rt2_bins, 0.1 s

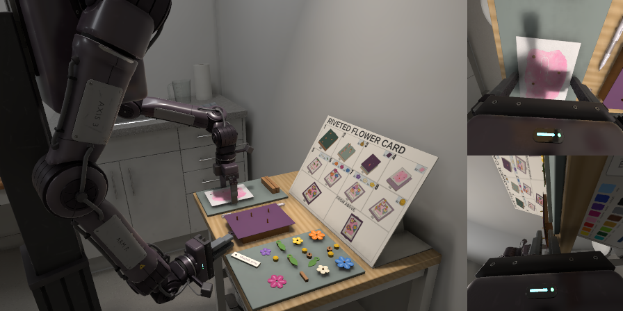R 276 -127 24, 100 9 1, 1 0 -100, 12. L 441 92 27, 0 0 -100, -31 -95 0, 110. Base. Camera -127 -729 567, 55 75 -37, 79 -61 -6

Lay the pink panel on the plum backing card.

0 128 128 128 128 128 128 228 128 128 128 130 127 128 93 128 128 128
